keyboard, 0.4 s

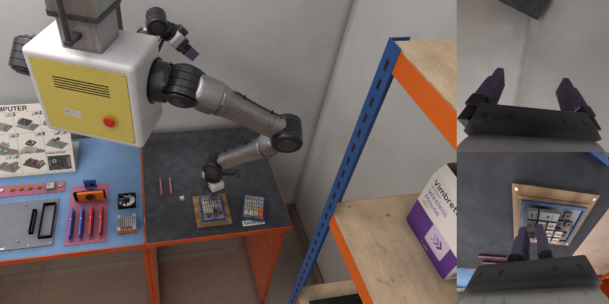R 17 1235 1018, 0 100 0, 47 0 -88, 15. L -101 781 1352, 61 74 28, -43 1 90, 94. Base. Camera 1298, 5 70 71, 100 -7 0

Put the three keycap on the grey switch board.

R> d9 s27 q37 x5
